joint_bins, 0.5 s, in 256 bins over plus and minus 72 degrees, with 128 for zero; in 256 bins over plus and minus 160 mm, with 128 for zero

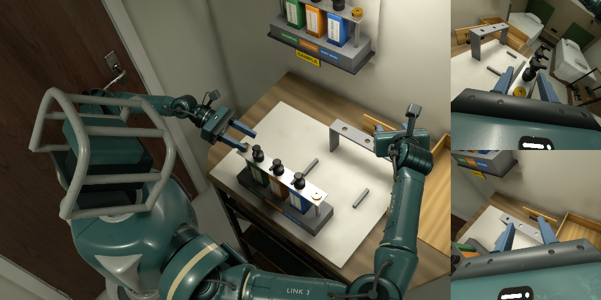R joints 108 60 -106 87 -58 38 -29, 617 -254 289, 59 57 -57, 69 -72 0, 48. L joints 52 62 -65 125 -71 25 -27, 405 55 210, 25 -92 -30, -92 -32 21, 50. Torso joints 407. Base. Camera -3 -583 1203, 28 53 -80, 71 -67 -20

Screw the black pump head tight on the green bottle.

128 128 128 128 128 128 128 111 163 118 115 137 73 162 230 116 127 128 128 128
